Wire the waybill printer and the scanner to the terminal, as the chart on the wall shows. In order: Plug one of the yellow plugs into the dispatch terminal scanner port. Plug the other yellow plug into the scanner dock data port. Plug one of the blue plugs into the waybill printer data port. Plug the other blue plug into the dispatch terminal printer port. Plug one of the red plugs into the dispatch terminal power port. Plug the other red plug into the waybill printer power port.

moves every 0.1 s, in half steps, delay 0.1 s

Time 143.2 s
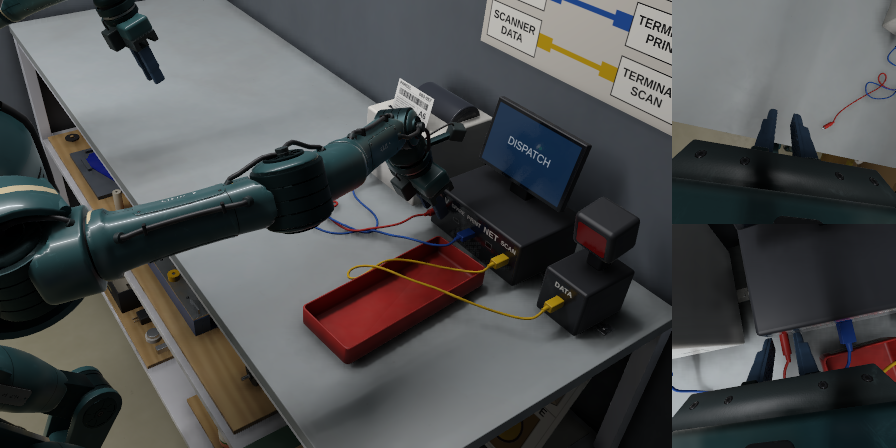C537 R546677492541587527555500417027e487615412 L415647550532594508562485423020e329624554

R488480492
R476460489500496500500
R455452492500482500500
R442456498502470501500
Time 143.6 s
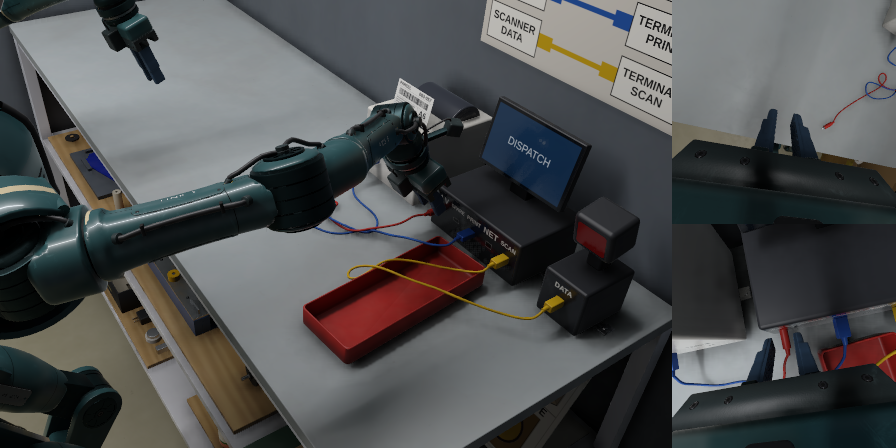C537 R543673490541587528556500417027e487612409 L415647550532594508562485423020e329624554

R437474505502464501500
R440486512500462500500e501486472
R444494514500462500500
R445496515500460500500
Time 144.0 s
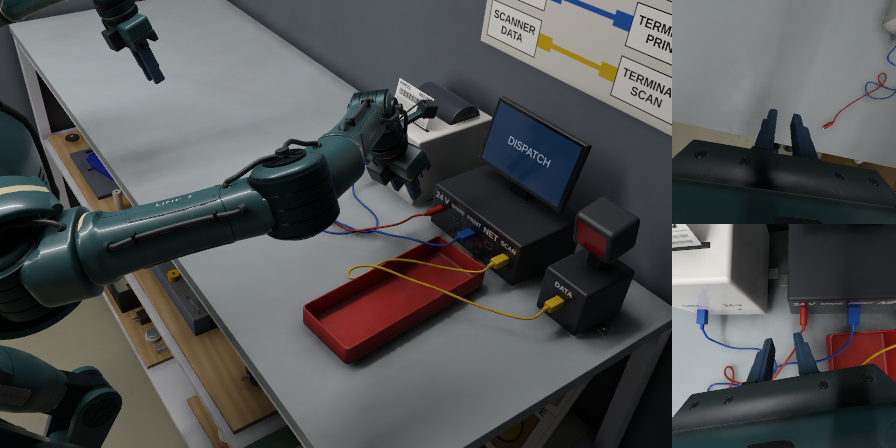C537 R531667491533587537575500433027e488608401 L415647550532594508562485423020e329624554

R445498512501460503500
R444498514501460503500
R444496514500462500500
R444496514500462500500
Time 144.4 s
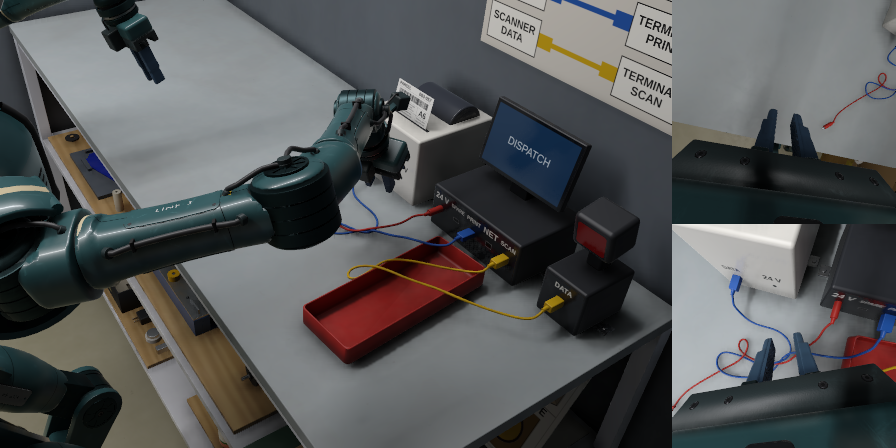C537 R519666494521587545590500457027e489609397 L415647550532594508562485423020e329624554

R442496513502460501500e502504494
R443498511502460501500
R445496512502462501500
R443498511502462501500
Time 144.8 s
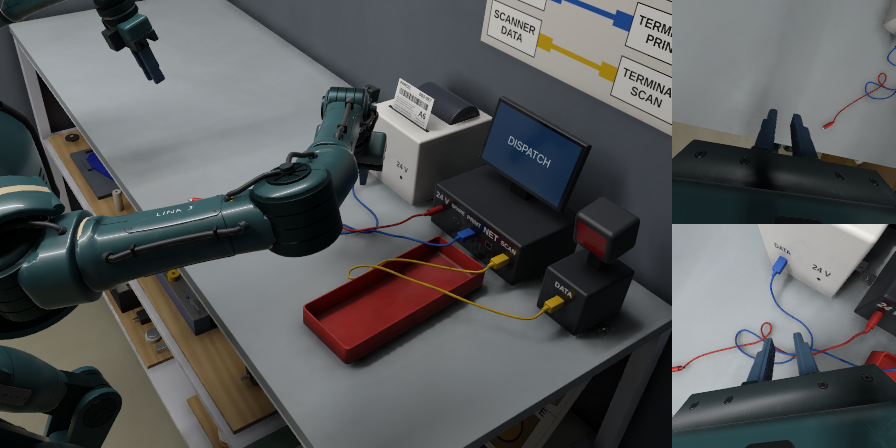C537 R507665497508586550599500485027e489610396 L415647550532594508562485423020e329624554

R443498511500462500500
R443498511500460500500
R443496511502460501500
R444496509502462501500e500506512
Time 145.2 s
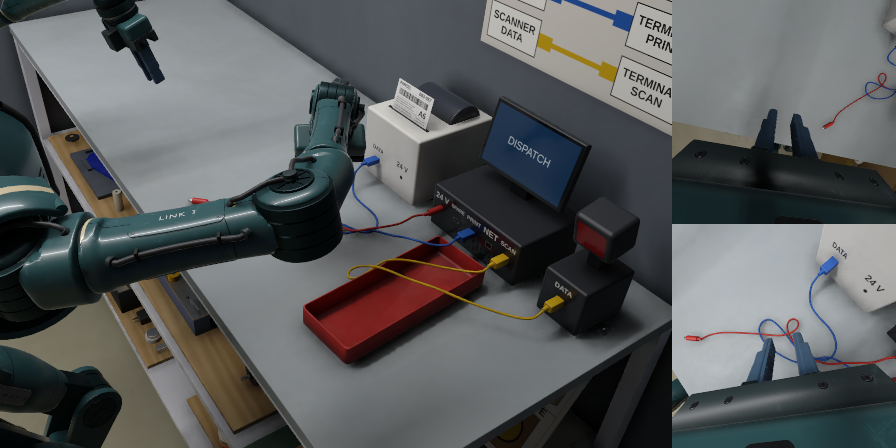C537 R495664499494586550599500513027e489612397 L415647550532594508562485423020e329624554

R444496509500462500500e498502518
R443496511500460500500e498504522
R444496509502462501500
R444496507501462503500
